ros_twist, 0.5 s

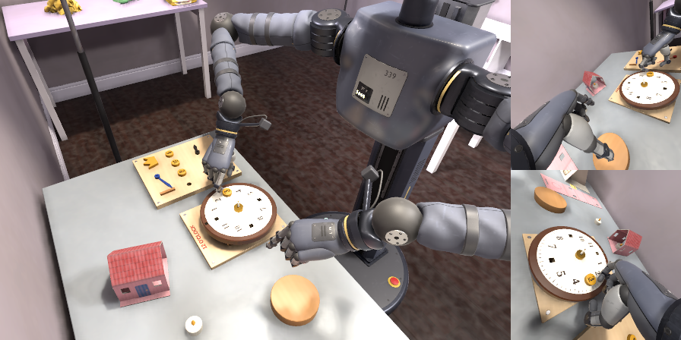R 457 -173 47, 0 0 -100, 82 58 0, 24, tips 17 21 106, 15 78 112, 7 43 74, -10 40 66, -21 39 59. L 487 161 155, -1 -28 -96, -79 60 -16, 65, tips 15 7 124, 15 -102 125, 6 -44 74, -10 -40 66, -22 -39 59. Base. Camera 787 428 726, -43 -60 -68, -82 58 1

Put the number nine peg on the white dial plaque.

right_twist: {linear: {x: 0.096, y: -0.219, z: 0.002}, angular: {x: 0.00, y: 0.00, z: 0.04}}
right_gripper: {position: 0.022}
right_thumb: {thumb_x: 0.000, thumb_y: 0.000, thumb_z: 0.000}
right_index: {index_x: 0.003, index_y: -0.010, index_z: -0.010}
right_middle: {middle_x: 0.000, middle_y: 0.000, middle_z: 0.000}
right_ring: {ring_x: 0.000, ring_y: 0.000, ring_z: 0.000}
right_little: {little_x: 0.000, little_y: 0.000, little_z: 0.000}
left_twist: {linear: {x: 0.000, y: 0.000, z: 0.000}, angular: {x: 0.00, y: 0.00, z: 0.00}}
left_gripper: {position: 0.066}
left_thumb: {thumb_x: 0.000, thumb_y: 0.000, thumb_z: 0.000}
left_index: {index_x: 0.000, index_y: 0.000, index_z: 0.000}
left_middle: {middle_x: 0.000, middle_y: 0.000, middle_z: 0.000}
left_ring: {ring_x: 0.000, ring_y: 0.000, ring_z: 0.000}
left_little: {little_x: 0.000, little_y: 0.000, little_z: 0.000}
cmd_vel: {linear: {x: 0.000, y: 0.000}, angular: {z: 0.000}}
